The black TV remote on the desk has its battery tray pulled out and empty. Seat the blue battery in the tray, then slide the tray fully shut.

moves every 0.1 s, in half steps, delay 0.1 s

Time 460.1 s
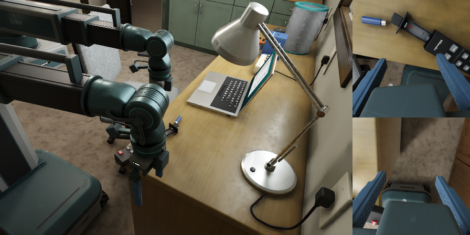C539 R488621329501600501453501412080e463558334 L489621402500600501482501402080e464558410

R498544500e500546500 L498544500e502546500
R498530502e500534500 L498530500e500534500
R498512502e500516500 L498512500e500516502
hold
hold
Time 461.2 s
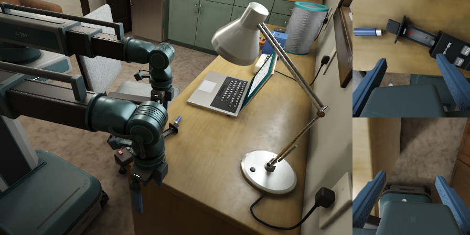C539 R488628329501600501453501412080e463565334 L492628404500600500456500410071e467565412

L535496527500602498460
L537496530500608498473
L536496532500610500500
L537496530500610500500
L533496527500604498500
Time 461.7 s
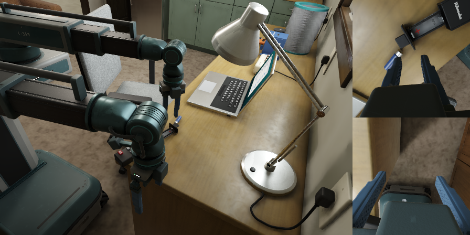C539 R488628329501600501453501412080e463565334 L502628412500600500401500484030e476565418

L530496524500592498500
L522496521500570498500
L516496513500548500500
L507496507500526500500
hold
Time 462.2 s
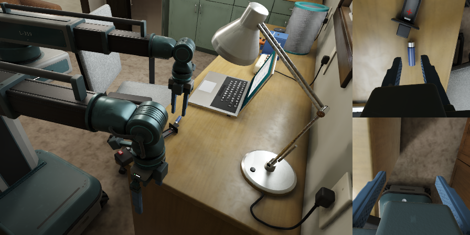C539 R488628329501600501453501412080e463565334 L507628416500600500408500540030e482565421

hold
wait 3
R498500500 L498500500
R498514500e500518498 L498514500e500518500
R498530500e500534498 L498530500e500534500
R500540500e502542500 L498540500e500542500
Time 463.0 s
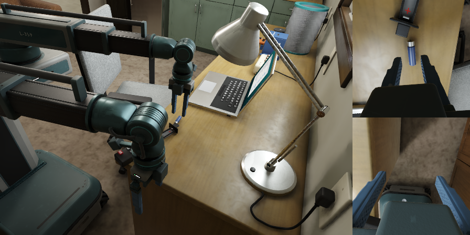C539 R488630329501600501453501412080e463569334 L507630416500600500408500540030e482569421

R500538500e502540500 L498538500e500540500
R498524500e500528500 L498524500e500528500
hold
hold
hold
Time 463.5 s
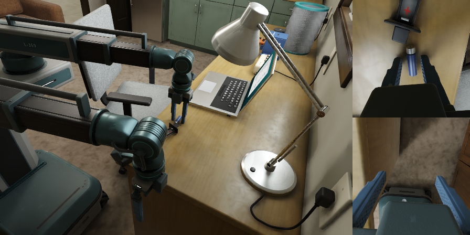C539 R488637329501600501453501412080e463574334 L507637416500600500408500540030e482574421

hold
L498496500500500500470
hold
hold
hold
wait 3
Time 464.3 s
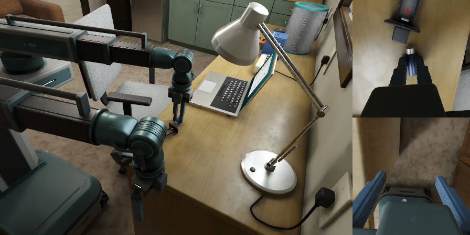C539 R488637329501600501453501412080e463574334 L507637416500600500408500540013e482574421

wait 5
R498488500e500492500 L498488500e500492500
R498472500e500476500 L498472500e500476500
R498456500e500462500 L498456500e500462500
R498454500e500458500 L498454502e500458500
R500464500e502468500 L498464502e500468500
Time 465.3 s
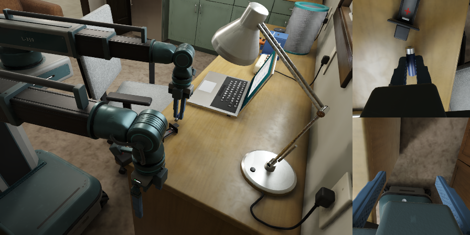C539 R488630329501600501453501412080e463568334 L507631416500600500408500540013e482568421

L500480500
hold
R498498502 L498498500
hold
hold
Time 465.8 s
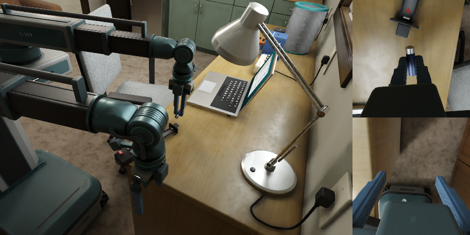C539 R488629329501600501453501412080e463566334 L507629416500600500408500540013e482566421

R481496504500492500500 L497494495500482500500
R461496511500482500500 L494494491500460500500
R442496517500470500500 L489496484500438500500
R432496523500462500500 L486496479500420500500
R429496529500458500500 L485496475500408500500
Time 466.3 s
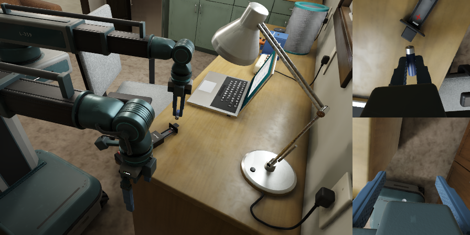C539 R477629333501600501471501404080e452566338 L506629413500600500400500499013e480566419

R434496534500456500500 L485496475500402500500
R442496537502456500500 L486496477500400500500
R451496539502454500500 L486496477500400500500
R461498543500454500500 L485496475500400500500
R469498545500454500500 L485496475500400502500
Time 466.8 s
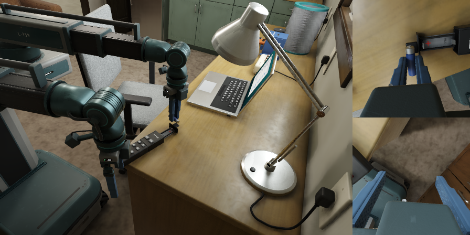C539 R463628343501600501512501401080e438566347 L502629407501600500439501421013e476566413

R478496547500456500500 L485496475500400502500
R488498551500456500500 L485496475500398500500
R495498554500456500500 L484496476500398500500
R503498556502454500500 L484498476500400500500
R512498553502458500500 L486496477500408500500
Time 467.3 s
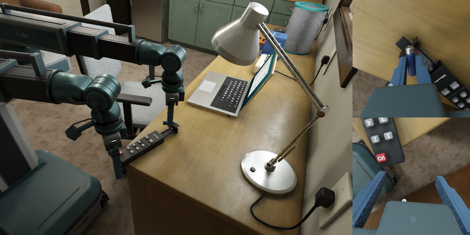C539 R461628356500600501551501414080e436566358 L498628400500600500525500403013e474566408

R516498550500462500500 L488496479500416500500
R516498540500472500500 L489496484500436500500
R513498529500480500500 L492496488500456500500
L495496493500476500500
R499498504
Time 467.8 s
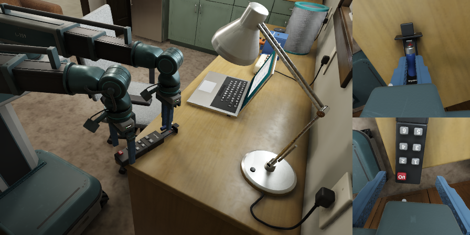C539 R464629365500600501570501428080e440566365 L496629396500600501569501428013e472566405

R498496500
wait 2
R498498500 L498498502
R498500500
L498500500
R498502500 L498502500
R498506500 L498504500
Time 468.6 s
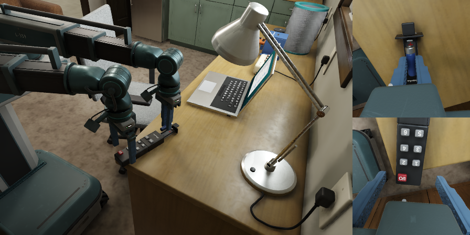C539 R464629365500600501569501428080e439566365 L496629396500600500569500428013e472566405

R498506500 L498506500
R498506500 L498506500
R500506500 L498506500
R500506500 L498506500
R498508500 L500506500
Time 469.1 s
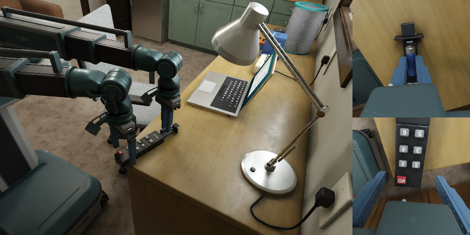C539 R465632365500600501569501428080e440569365 L496632396500600500569500428013e472569405

R498506502 L500506500
R498506502 L498506502
R498506500 L498504502
R498504500 L498504500
R498502500 L498502500
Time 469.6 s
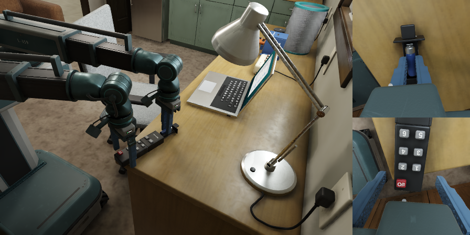C539 R464634365500600501569501428080e440571365 L496634396500600500569500428013e472571405

R498502500 L498502500
R498500500
hold
hold
L498496500500500500510
L498498500500500500509
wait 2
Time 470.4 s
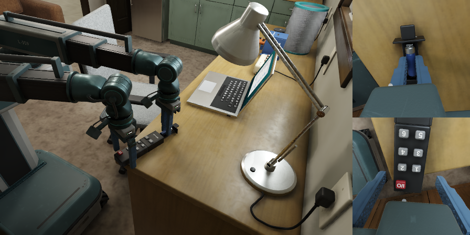C539 R464634365500600501569501428080e440572365 L496634396500600501569501428018e472572405

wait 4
R498496500 L498496500
R498488500e502490500 L498488500e500490500
R498476500e502480500 L498476500e500480500
R498472500e502476500 L498472500e500476500
R498480500e502484500 L498480500e502484500
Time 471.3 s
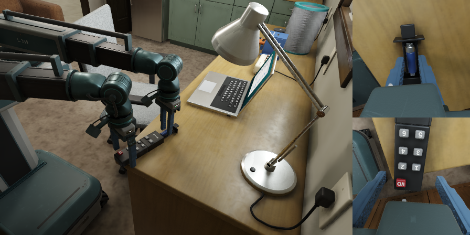C539 R464632365500600501569501428080e439568365 L496632396500600501569501428022e472568405

hold
hold
L500498502500500500478
hold
hold
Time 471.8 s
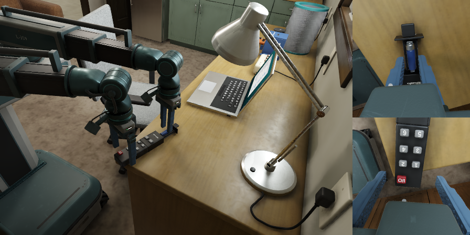C539 R464630365500600501569501428080e439568365 L496630396500600500569501428020e472568405

hold
hold
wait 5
R500498502 L498498500
R500500502 L498500500
R498502500 L498502500
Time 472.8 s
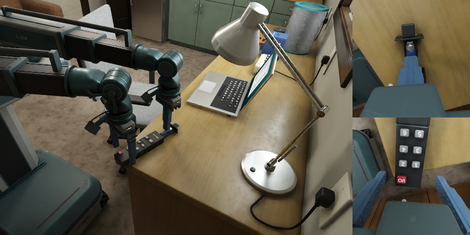C539 R465631365500600501569501428080e440568365 L496631396500600500569501428000e472568405

R498504500 L498504500
R498506500 L498504500
R498506500 L498506500
R498504500 L498504500
R498504500 L498504500
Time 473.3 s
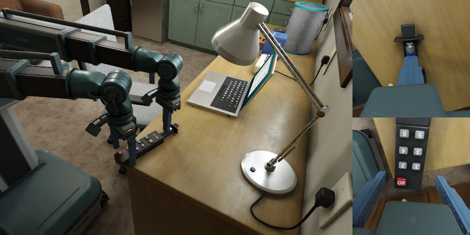C539 R464633365500600501569501428080e440570365 L496633396500600500569501428000e472570405

hold
R498500500
L498498500
hold
hold
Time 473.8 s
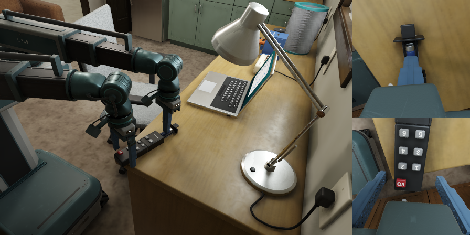C539 R464633365500600501569501428080e440570365 L496633396500600500569501428000e472570405

hold
R500494502 L498494500
R500486502e502488500 L498486500e500488500
R498478500e500482500 L498478500e500482500
R498482500e500486498 L498482502e500486500
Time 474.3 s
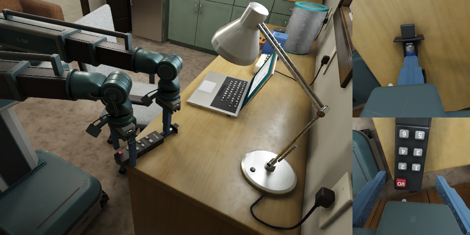C539 R465632365500600501569501428080e440568365 L496632396500600500569501428000e472568405

hold
hold
hold
hold
L463496533
R498496502 L430496566
